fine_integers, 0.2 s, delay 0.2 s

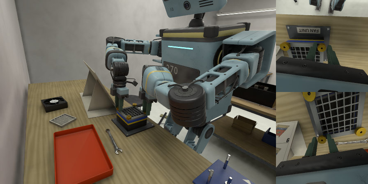R 379 -97 91, 0 0 -100, -14 99 0, 30. L 260 -8 91, 0 0 -100, 6 100 0, 30. Base. Camera 621 542 432, -45 -82 -34, -89 46 8
37935,-9711,9124,-2177,31322,-7,3016,26043,-771,9096,886,31379,7,3014,0,0,0

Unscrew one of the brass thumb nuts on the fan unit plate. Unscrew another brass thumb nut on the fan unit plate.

37939,-9700,9218,10716,29464,116,3015,26075,-853,9195,13542,28296,-12,3014,-18,20,-1
